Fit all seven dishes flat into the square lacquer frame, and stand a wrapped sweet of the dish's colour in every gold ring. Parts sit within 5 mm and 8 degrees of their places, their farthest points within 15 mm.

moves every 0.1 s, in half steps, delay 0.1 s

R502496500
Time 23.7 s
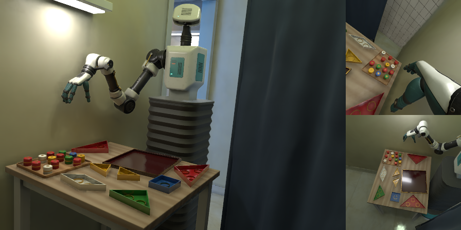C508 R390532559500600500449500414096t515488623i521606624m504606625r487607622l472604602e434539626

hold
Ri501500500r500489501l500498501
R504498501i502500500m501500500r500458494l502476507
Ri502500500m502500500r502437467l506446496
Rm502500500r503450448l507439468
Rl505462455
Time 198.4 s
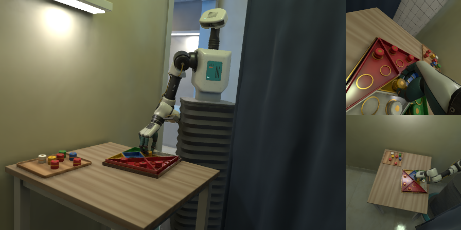C508 R478586554500600500438500421025t515526624i524566626m506566625r489543556l478541551e494547653

R502498499
hold
R502502499499500503500
R501506497
R501508497
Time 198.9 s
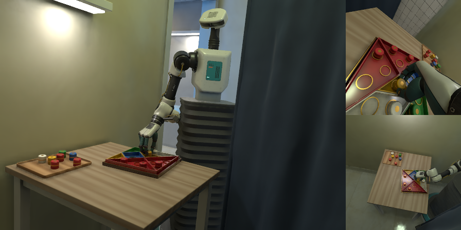C508 R478586554500600500438500421025t515526624i524566626m506566625r489543556l478541551e494547653

R501508497
R502506499
hold
hold
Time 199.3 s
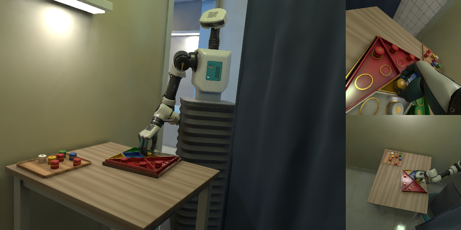C508 R478588553499600500438499421025t515526624i523566625m506566625r489543556l478541551e494547653

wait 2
Rt500506499i500497499m500498499
Rt500501500i500500501m500499500
R502498499t500498500i500502500m500502500
R502496499t500496500i500504500m500504500
R502486499t500489500i500511499m500511500r500499502l500499502
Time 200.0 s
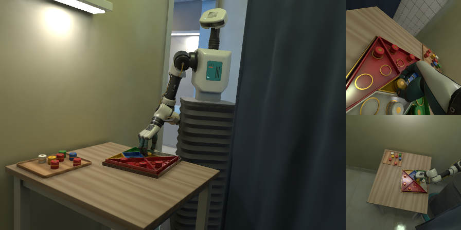C508 R478588553499600500438499421027t515525624i524567626m506566625r489543556l478541551e494547653

R496472498t500488500i500511499m500511500r501497503l501497503
R473460489500508500500t500493500i500507500m500507501r500498506l501498505
R446458479500516500500t500499500i500501500r500499504
R422470472500522500500t500502500
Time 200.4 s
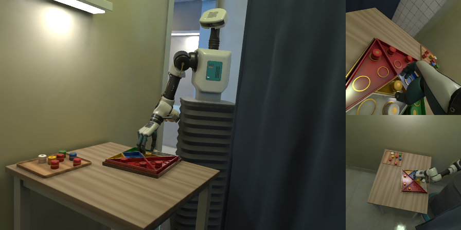C508 R475583553499600500437499423049t515514624i524578625m506578625r490540560l479539554e490546652

R405484469502524499500r500500502l500500502
R399494470502526499500m501500500r500500502
R399494470501526502500r500500502
R399496473499526503500r500500502l501500502
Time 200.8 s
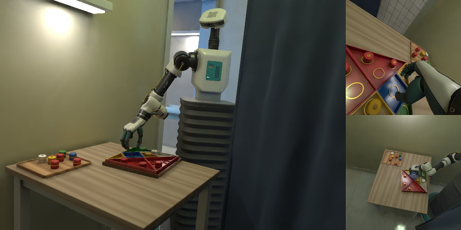C508 R456580547500600500425501434046t515516624i524577625m506578626r490540563l478539557e467538644

R399496478498524501500r500500502
R396496480500524500500r500500502
R397496481500522500500
R397498484501522502500
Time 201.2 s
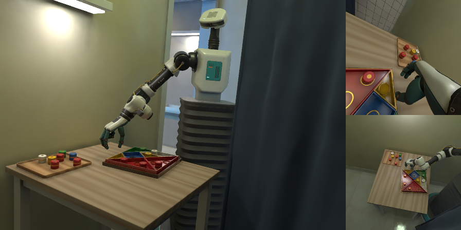C508 R432580541500600501413501451046t515516624i524577625m507578626r490540566l479539559e451526634

R396496487499522503500
R397496489499522503500
R397496491498520501500
R399498492500520500500
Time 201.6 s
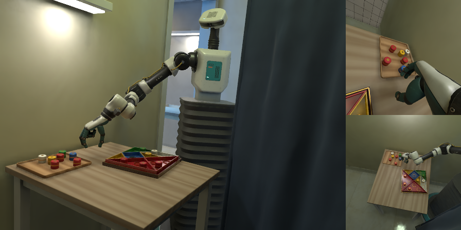C508 R412580539500600501407500464046t515516624i524577625m507578626r490540566l479539559e449522628

R397500491501520502500
R405508493501518502500
R416514495499516503500
R442520497498512501500
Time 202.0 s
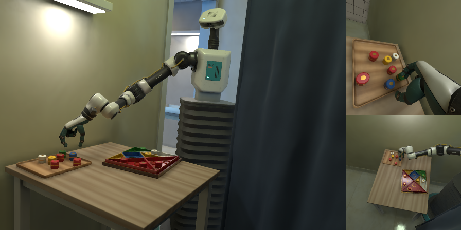C508 R390581537501600501403501477046t515516624i524577625m507578626r490540566l479539559e450522616

R470520499499506503500
R490512500501504502500
hold
hold
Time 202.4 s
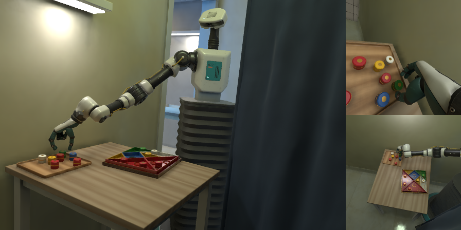C508 R381585537501600501401501483046t515516624i524577625m507578626r490540566l479539559e454522605

hold
hold
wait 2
R503496505
R503494505
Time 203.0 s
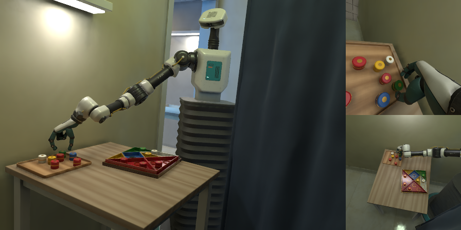C508 R381585536500600501401501484046t515516624i524577625m507578626r490540566l479539559e454522605

hold
hold
hold
R504508502498498501500t500505500i500495500m500494499
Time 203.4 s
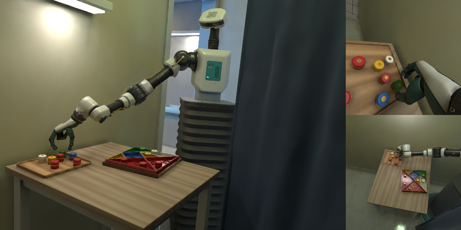C508 R381585537500600501401500484046t515516624i524577625m507578626r490540566l479539559e454522605

R502518503
R503520505t500505500i500495500m500494500
R503512501t500504500i500496500m500495500
Rt500504500i500496500m500495500
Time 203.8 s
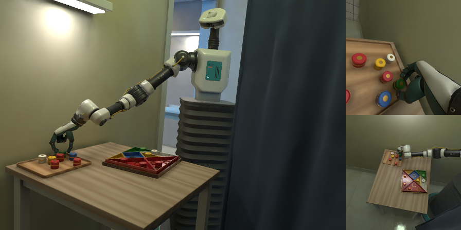C508 R381589537500600500401500483034t515522624i524571625m507571625r490540566l479539559e455523604

R504498502t500504500i500496500m500495500
Rt500505500i500496500m500495500
Rt500502500i500496500m500498500
R502494503t500500499i500496500m500501500
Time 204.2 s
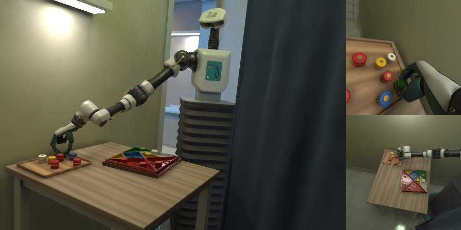C508 R381589537500600500401500483027t515525625i524567625m507567626r490540566l479539559e456523604

R502490503t500503499i500499500m500498499
R504478502t501509498i499499499m499496498r500500499
R506462501t501511498i499498499m499495498r500500497l500500497
R519442506498502501500i499497499l501500497
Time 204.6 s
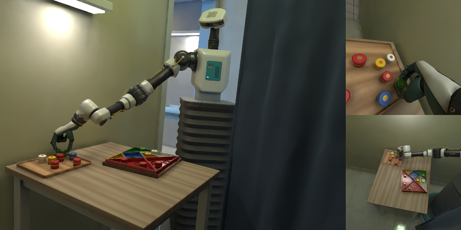C508 R381587537500600500401500483026t515525624i524567625m506566625r490540565l479539559e455523605

R541432513500504500500i500496499r500500497
R573446520500504500500m500495499r500500497l501501497
R599464526500506500500t500510498i500495499
R611482530502508499500t500511498m500494499r500500497l500500498
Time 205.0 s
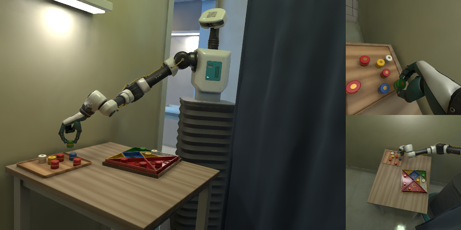C508 R391576540499600499401499485025t515526624i524567625m506566625r490540561l479539555e448520618

R612490532501508497500t500512498i499495499m500494498r500501497l500500498
R610496533501508497500l500500498
R610498536502508499500r500501498l500501498
R609500541502508499500
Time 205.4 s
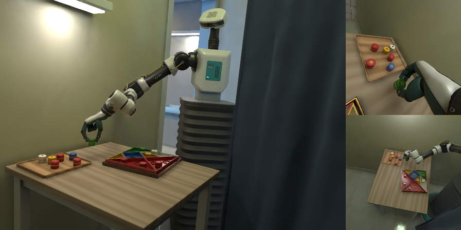C508 R414574547499600500400499491025t515526625i524566625m506566626r490541558l479540553e446519630

R607500545501510497500i499494499r500501498l500501499
R605498549499510498500
R604498552500510500500
R600502557502510499500t501512497r499501499l500501499
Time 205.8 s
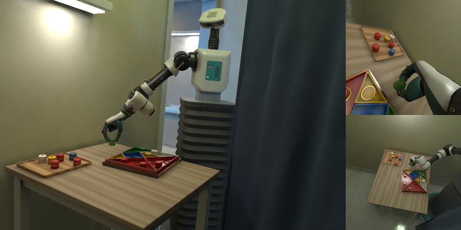C508 R436574556499600499400499498025t515526625i524566626m506566626r490542556l478541551e452526637

R596510558502508499500
R583528552502508499500
R566542542500508500500
R539546524
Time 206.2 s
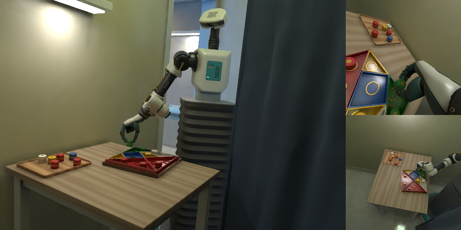C508 R454578568500600499400500504025t515526625i524566626m506566626r490542556l478542551e471540646

R516542509
R502524499
R501508497
hold
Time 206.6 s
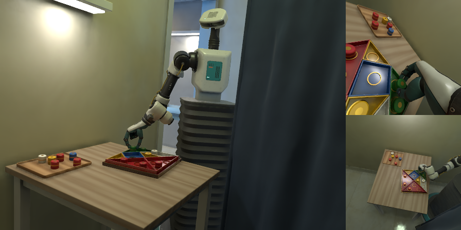C508 R457586570500600499400500505025t515526625i524566626m506566626r490542556l478542551e482544649

hold
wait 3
R501498497
hold
R501498497
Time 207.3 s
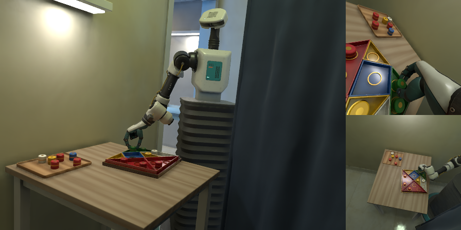C508 R457586570500600499400500505025t515526625i524566626m506566626r490542556l478542551e482544649

hold
hold
R502502496502500499500
R504506495
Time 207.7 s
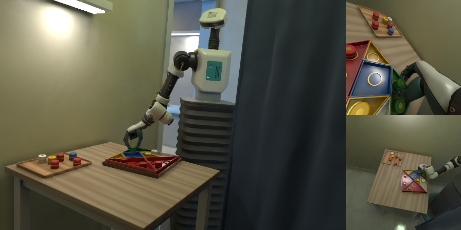C508 R457586570500600499400500505025t515526625i524566626m506566626r490542556l478542551e482544649

R504508495
R503508498
R502504499
R502502499
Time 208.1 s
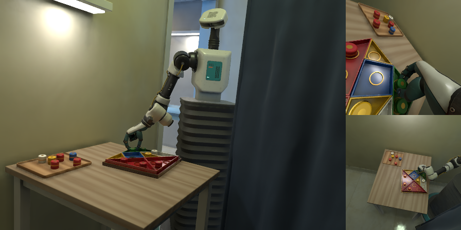C508 R457588569500600500400500505025t515526625i524566626m506566625r490542556l478542551e483545648

hold
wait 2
Rt500506499i500497499m500497499
R503498501t500501500i500500501m500500501
Rt500498500i500502500m500502500
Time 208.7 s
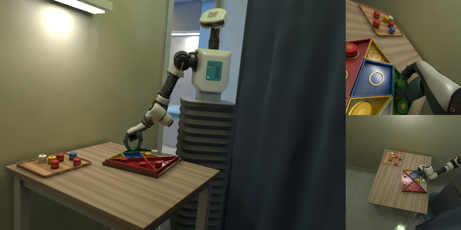C508 R457588569500600500400500505025t515525625i524566625m506566625r490542556l478542551e483545648

R502496499t500496500i500504500m500504500
R502482499t500491499i500511499m500511499r500499502l500499501
R495466493t500491500m500513500r500498506l501498505
R469458480t500495500m500508500r500499505l500499504
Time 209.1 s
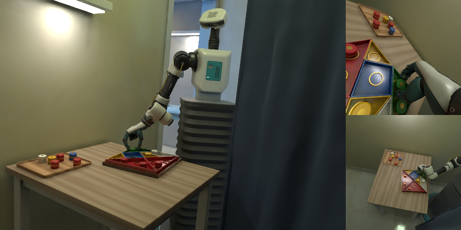C508 R457586569500600500400500505040t514519625i524574625m506573625r490542557l478541551e482545648

R439460462500502500500i500502500m500502500l501498504
R417472448500504500500r500500502l501499504
R406484441501506502500r500500502l501499504
R402492439r500500502l500501503
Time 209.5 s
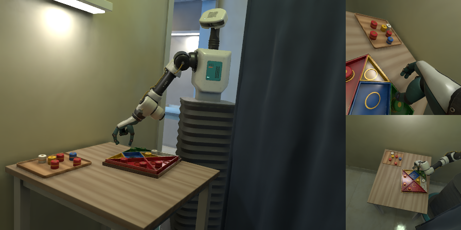C508 R443580561500600500400500507047t514516625i524578625m506578625r490541562l479539557e467538641

R404496442500504500500r500500502l500500502
R404496442500504500500r500500502
R401496442500504500500r500500502
R404498442498504501500
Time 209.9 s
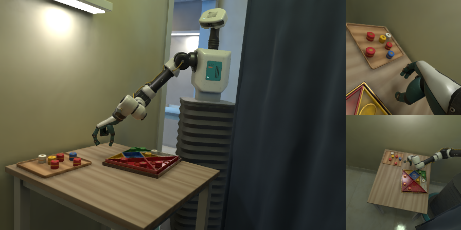C508 R422580549501600501401501510047t514516625i524578625m506578625r490541565l478539560e457531629

R404500442499504503500r500499501
R411506445499504503500
R421514450
R443520464
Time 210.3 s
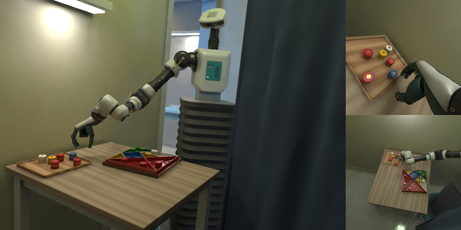C508 R402581537501600501401501514047t514516625i524578625m506578625r490540566l478539560e458528611

R468522478499500503500
R487516492
hold
hold
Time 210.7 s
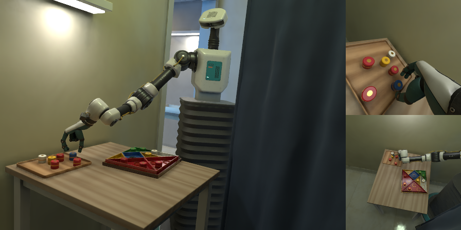C508 R394585533500600500401500514047t514516625i524578625m506578625r490540566l478539560e462526599

R504496502500500500500
hold
hold
R503496501
hold
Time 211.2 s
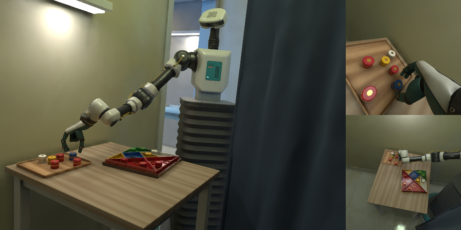C508 R395585533500600501401500514047t514516625i524578625m506578625r490540566l478539560e462526598

R503502501t501506500i500495500m500495500
R503514501
R504522502498500501500t500506499i500495500
R504518502t500505499i500495500m500496500
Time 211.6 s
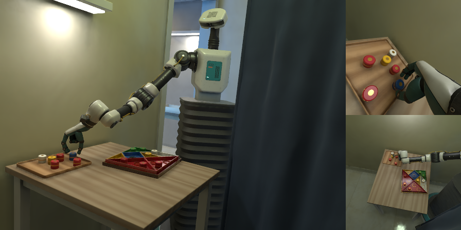C508 R395587532500600500401500514038t515521625i524573625m506574625r490540566l478539560e463526597

R502510503t500504500i500495500m500496500
Ri500495500m500496500
Rt500503500i500495500m500496500
Rt500504500i500495500m500496500
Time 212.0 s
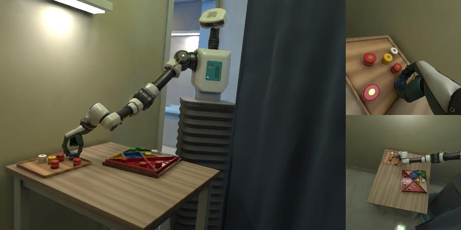C508 R395590532500600500401500514029t515525624i524568625m506569625r490540566l478539560e464527597

Rt500499500i500501500m500496500
R503494501i500501500m500498500
R503486501t500505499i499496499
R503472501t501511498i499494499m500498499r500500497l501501498
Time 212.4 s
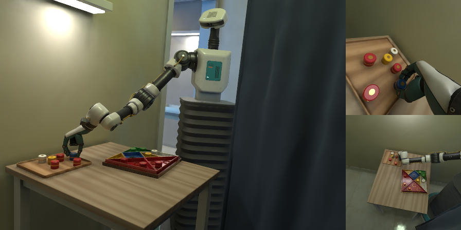C508 R395589532500600500401500514029t515523625i524567626m506566625r490540566l478539560e464527597

R508456504t500508498i500496499m500499499
R521440510500498500500m500498499r500500497l501500497
R545436515500494500500t501508499i499495499m500497499r500500497l500500497
R576452525500490500500t501509499m500496499
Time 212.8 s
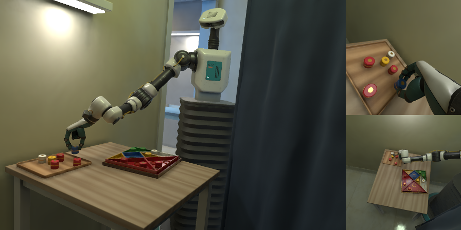C508 R398580533499600500401500513026t514526624i524566625m506567625r490540563l479539557e461527602

R598470529502488499500t502510498i499494499r500500497l501501498
R608486532502488499500t502511497i499493498m500495498r500501497l501501498
R609494531502488499500l500501498
R609498531501488497500r500501497l500500498
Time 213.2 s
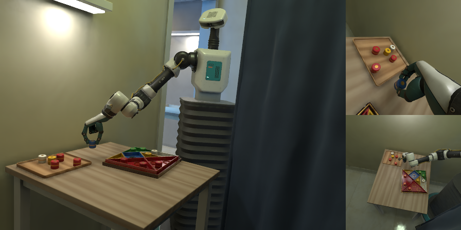C508 R417575539499600500400499505025t515526624i524566626m506566625r490540559l479540554e458530616

R608498530501488497500l500500498
R605500529500488500500
R608502530500488500500
R607506531502488499500m500496499r500502499l500501499
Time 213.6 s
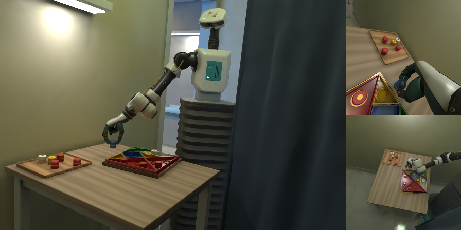C508 R442575546499600500400499495025t515526624i524566625m506566625r490541557l478540552e469540628

R600516528502490499500
R582534523500490500500
R559544515
R527544508
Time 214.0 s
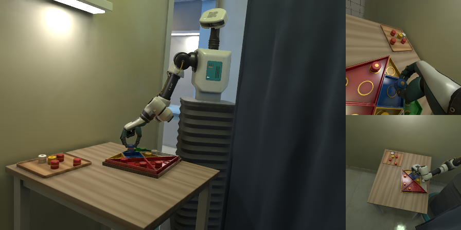C508 R458580551499600500401499488025t515526624i524566625m506566625r490543556l478541551e484547632

R507532500
R500516500
R502502499
hold
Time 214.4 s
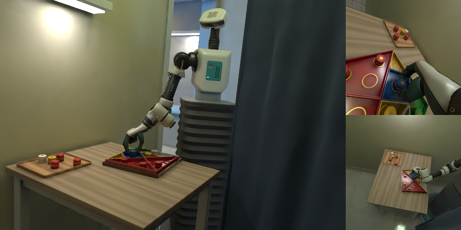C508 R460586551499600500401499488025t515526624i524566625m506566625r490543556l478541551e489549634

hold
hold
R502500499497498499500
R502504499492498498500
R501508502
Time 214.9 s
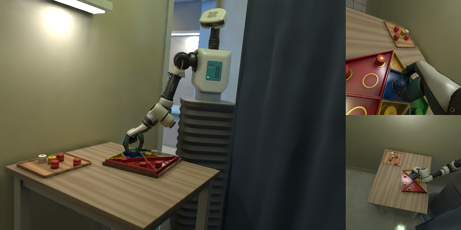C508 R460587551500600497401500487025t515526624i524566625m506566625r490543556l478541551e489549636

R501508502
R502504499
R503502498
hold
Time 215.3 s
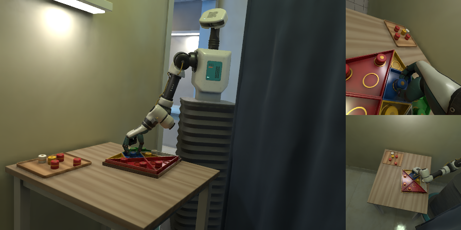C508 R460588551500600496401500487025t515526624i524566625m506566625r490543556l478541551e489549637

R502498499
hold
hold
hold
Rt501506499i500497499m500498499
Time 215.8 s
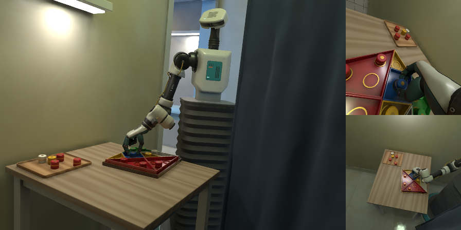C508 R460588551500600496401500487025t515526624i524566625m506566625r490543556l478541551e489549636

R502496499t500501500i500500501m500499500
Rt500498500i500502500m500502500
R502494499t500496500i500504500m500504500
R503482501t500490500i500511499m500510500r500499502l500499501
R499468498m500509500r500497503l501497503
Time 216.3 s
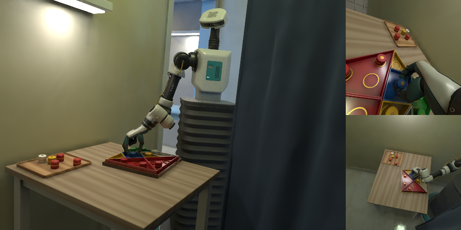C508 R460588551500600496401500487032t515523624i524569626m506569625r490543556l478541551e489549636

R478452493t500495500r500498506l501498505
R453444484503500501500r500499504
R427454475504498502500r500500503l500500502
R409470471504498502500r500500502l500500502
